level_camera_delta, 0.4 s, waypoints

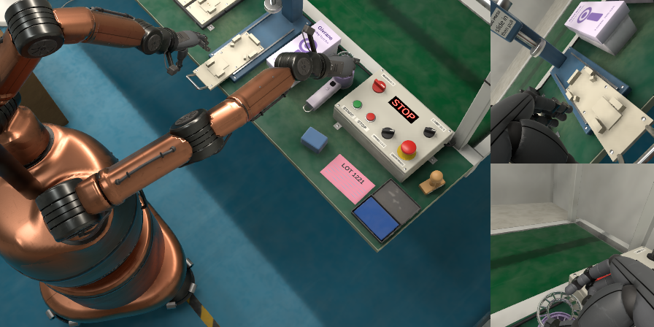R 178 1390 885, 20 74 64, 96 -2 -28, 21, tips 13 15 104, 13 61 105, 5 36 57, -8 34 50. L -230 1403 912, 0 100 0, -77 0 -64, 81, tips 13 10 103, 18 -89 104, 3 -89 105, -11 -90 102. Camera 1513, -6 92 39, 100 6 0

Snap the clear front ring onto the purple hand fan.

R501503500500500500497t500502500i500498500m500500500r500501499 L500499500
